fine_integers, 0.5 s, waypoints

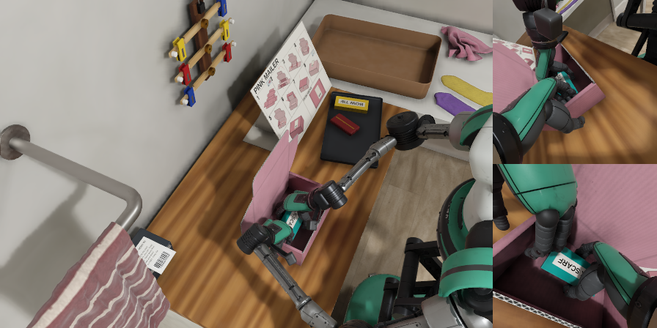R 488 -25 20, -1 1 -100, 99 -11 -1, 61, tips 15 10 124, 24 88 125, 7 84 125, -10 41 62, -22 40 56. L 487 95 54, -3 1 -100, 24 97 0, 39, tips 15 -20 124, 21 -73 126, 4 -74 125, -12 -73 121, -27 -76 109. Base. Camera 323 652 1195, 26 -56 -79, -93 -38 -4
48787,-2527,1965,-23340,-20851,31,6083,1503,1012,12408,2361,8786,12535,654,8404,12516,-1023,4090,6201,-2161,3984,5584,48732,9473,5375,-3755,-30828,-135,3857,1456,-2003,12434,2142,-7335,12554,365,-7386,12519,-1230,-7335,12137,-2743,-7591,10900,0,0,0

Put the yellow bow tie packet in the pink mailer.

48808,-2521,5954,-23340,-20853,31,7815,1504,87,12406,2359,9507,12536,654,9304,12516,-1020,4115,6452,-2119,3888,5992,48729,9467,5375,-3756,-30829,-129,3801,1469,-2013,12436,2146,-7341,12552,362,-7393,12517,-1229,-7355,12141,-2783,-7620,10962,-8,2,1
